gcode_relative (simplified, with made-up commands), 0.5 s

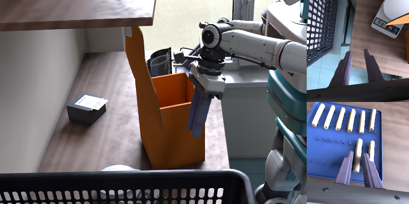R 274 -734 25, 70 -14 -70, -20 -98 0, 23. L 466 212 332, 27 11 -96, 8 -99 -9, 30. Base. Camera 693 1160 1045, -11 -84 -54, -98 17 -6

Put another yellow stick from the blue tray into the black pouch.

T1 G91 G1 X-0.1 Y-0.2 Z0.3 A0.0 B0.0 C0.0 S11.9
